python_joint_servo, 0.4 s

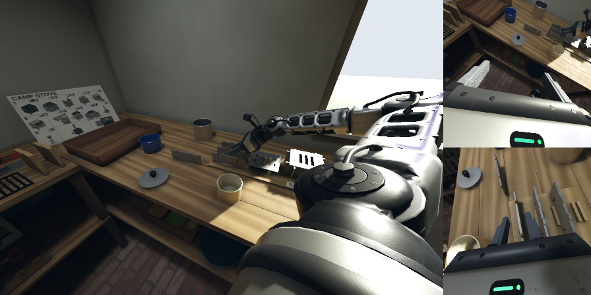R joints 65 110 -88 105 -51 26 -47, 389 -515 863, 72 19 -67, 26 -97 0, 34. L joints 76 50 -28 138 -87 87 30, 342 99 1108, 49 -62 -61, -81 -59 -5, 110. Torso joints 321. Base. Head -51 33. Camera 96 -70 1215, 53 -66 -54, -78 -62 0
right.servo_j([1.142, 1.917, -1.528, 1.827, -0.892, 0.457, -0.825])
right.gripper.move(0.034)
left.servo_j([1.332, 0.873, -0.493, 2.402, -1.515, 1.519, 0.518])
left.gripper.move(0.110)
torso.move(0.321)
base.move(0.000, 0.000, 0.000)
head.move(-0.896, 0.569)

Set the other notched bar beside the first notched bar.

right.servo_j([1.127, 1.813, -1.587, 1.766, -0.878, 0.375, -0.855])
